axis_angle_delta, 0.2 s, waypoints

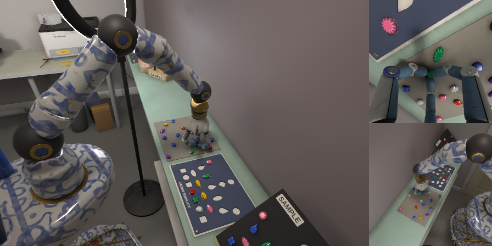R 538 -122 848, -1 0 -100, -12 99 0, 15, tips 0 -16 132, 13 8 132, -13 8 132. Base. Camera 43 -568 1467, 55 58 -60, 73 -68 1

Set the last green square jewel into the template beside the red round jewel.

position: -1.1 -0.9 1.4; gripper: 0.1; thumb: 0.0 0.3 -0.1; index: -0.3 -0.2 -0.2; middle: 0.3 -0.3 -0.2
base: 0.0 0.0 0.0
